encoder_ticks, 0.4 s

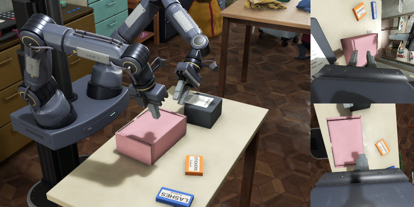R joints -5 32 8 70 -7 74 -80, 556 -133 947, 6 32 -95, 100 1 7, 0. L joints 11 33 21 90 24 52 -17, 525 45 910, 9 -78 -62, -17 -63 76, 26. Torso joints 376. Base. Camera 1189 -976 1594, -52 69 -50, 81 59 -2
1995,2416,2135,2846,1972,2894,1142,0,2174,2429,2286,3071,2326,2640,1858,26,376,0,0,2048

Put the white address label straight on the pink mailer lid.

1995,2418,2135,2845,1972,2895,1143,0,2353,2363,2354,3226,2523,2567,1731,26,376,0,0,2048
